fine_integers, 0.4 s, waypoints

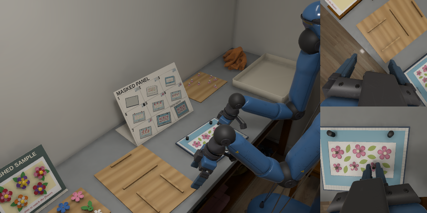R 434 -159 48, 27 -15 -95, -49 -87 0, 15. L 547 263 182, 42 2 -91, 5 -100 0, 94. Base. Camera 536 1093 1107, 13 -80 -59, -99 -12 -4
43366,-15856,4800,29321,-7734,4564,1548,54654,26264,18235,-30612,-719,-6773,9400,0,0,0

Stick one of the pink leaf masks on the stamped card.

43517,-23286,7276,29317,-7722,4437,2248,54651,26265,18233,-30615,-720,-6776,9400,4,-8,2
